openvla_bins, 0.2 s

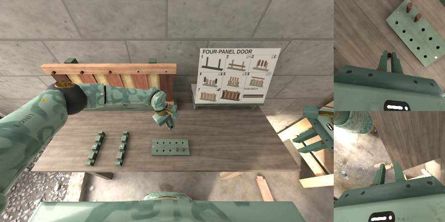R 437 110 370, 0 62 78, 19 -77 61, 24. L 24 85 625, 34 69 64, -79 58 -19, 12. Base. Head 0 51. Camera 606, 0 -62 -78

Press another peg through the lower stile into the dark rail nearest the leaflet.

128 128 128 128 128 128 56 125 120 137 150 126 147 0 128 128 128 128 128
